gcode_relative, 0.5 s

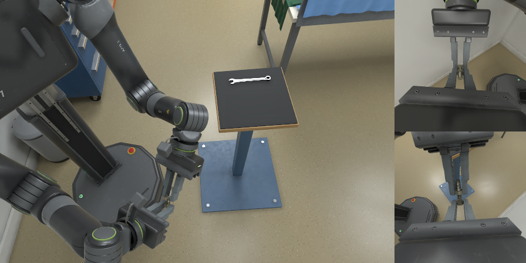R 548 31 157, -7 70 -71, 97 20 11, 16. L 539 62 180, 22 -69 -69, -98 -15 -16, 16. Camera 751 -19 824, -38 35 -86, 74 67 -5

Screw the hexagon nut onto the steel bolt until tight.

T1 G91 G1 X0.0 Y0.0 Z0.0 A0.0 B0.0 C0.0 S0.3
T2 G91 G1 X0.8 Y0.3 Z-0.1 A31.7 B-32.2 C-54.4 S0.0
